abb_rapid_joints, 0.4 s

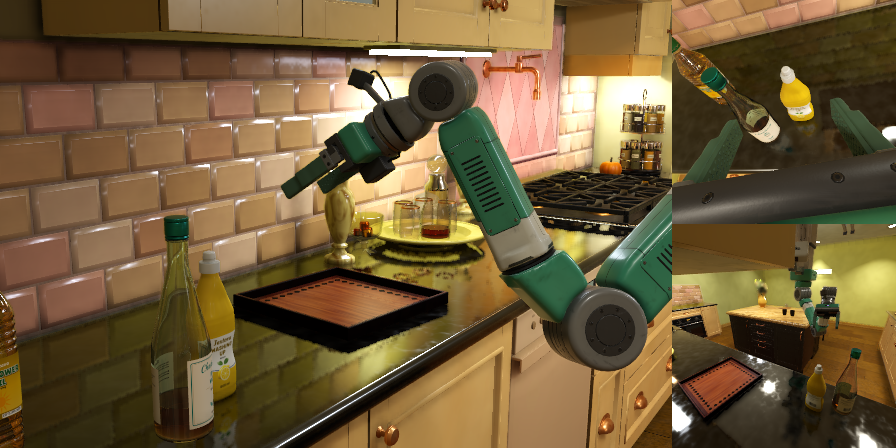R joints -56 40 20 117 -32 -97 -172, 510 305 334, 80 15 -58, 13 -99 -7, 90. Torso joints 270. Camera -108 1158 491, 55 -81 -20, -83 -56 0
MoveAbsJ [-56.4,39.5,20.1,116.8,-32.1,-97.3,-172.2], vmax, fine, tool0;
g_MoveTo 90.0;
Set_torso [269.7];

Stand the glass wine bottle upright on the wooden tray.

MoveAbsJ [-36.0,38.8,-0.2,108.6,-7.3,-91.0,-173.2], vmax, fine, tool0;
g_MoveTo 87.0;
